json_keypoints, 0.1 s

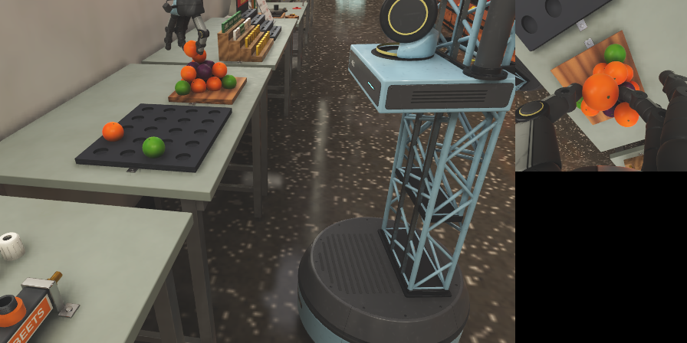R 681 -335 1008, 0 1 -100, 77 -64 -1, 51, tips 0 -39 176, 30 95 176, 0 35 178, -30 95 176. Camera 448 1068 1318, 1 -86 -51, -100 0 -2
{"arm": {"points": [681.5, -335.3, 1127.7, 654.0, -311.7, 1007.8, 708.6, -357.4, 1007.5], "thumb": [0.0, -39.5, 175.8], "index": [30.3, 94.5, 176.0], "middle": [0.0, 35.0, 177.9], "ring": [-30.3, 94.8, 176.4]}}

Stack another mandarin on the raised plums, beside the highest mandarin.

{"arm": {"points": [685.5, -370.9, 1125.5, 664.1, -352.7, 1005.4, 707.4, -389.0, 1005.5], "thumb": [0.0, -31.9, 174.7], "index": [30.3, 94.4, 176.1], "middle": [0.0, 23.2, 175.7], "ring": [-30.3, 94.9, 175.6]}}
